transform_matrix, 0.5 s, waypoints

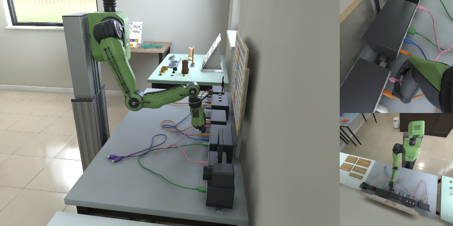R 534 -183 34, 36 52 -78, -12 -80 -58, 0, tips 16 36 106, 19 56 108, 6 45 63, -10 43 56. Base. Camera 400 -1417 663, -4 91 -41, 100 4 0
matrix: 0.927 -0.117 0.356 0.534 -0.299 -0.803 0.516 -0.183 0.225 -0.585 -0.779 0.034; gripper: 0.000; thumb: 0.016 0.036 0.106; index: 0.019 0.056 0.108; middle: 0.006 0.045 0.063; ring: -0.010 0.043 0.056
base: 0.000 0.000 0.000

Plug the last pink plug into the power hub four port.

matrix: 0.927 -0.115 0.357 0.541 -0.298 -0.803 0.516 -0.184 0.227 -0.585 -0.779 0.035; thumb: 0.019 0.053 0.096; index: 0.022 0.039 0.095; ring: -0.010 0.043 0.055
